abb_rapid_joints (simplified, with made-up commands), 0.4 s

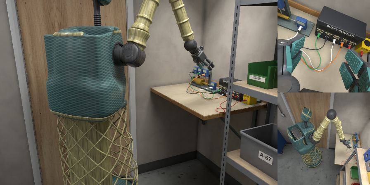R joints 159 9 -37 136 -10 23 13, 550 -591 246, 56 -42 -72, -61 -80 0, 80. Torso joints 690. Base. Camera -1251 -855 564, 88 39 -28, 41 -91 -2
MoveAbsJ [159.3,9.5,-37.0,136.1,-10.2,23.0,12.5], v10, fine, tool0;
g_MoveTo 80.3;
Set_torso [690.2];
Set_base [0.0,0.0,0.0];

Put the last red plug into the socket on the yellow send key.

MoveAbsJ [159.4,9.7,-37.3,135.9,-10.4,23.0,12.4], v10, fine, tool0;
Set_base [-0.1,0.0,0.0];
